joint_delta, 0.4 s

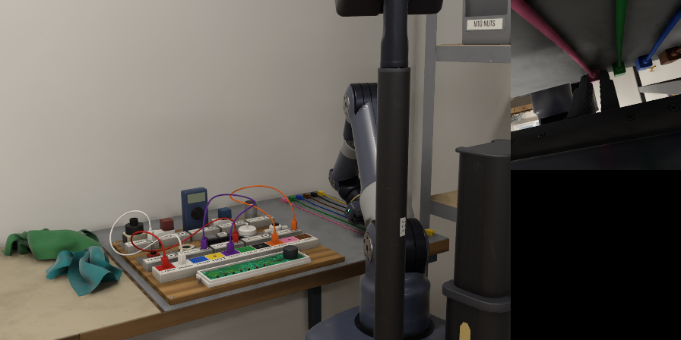R joints 32 48 81 -20 102 -20, 298 -237 18, -81 10 -58, -12 -99 -1, 13. Torso joints 424. Base. Camera -724 911 547, 79 -57 -22, -59 -81 -3

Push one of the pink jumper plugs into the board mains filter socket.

R474389520545516506487
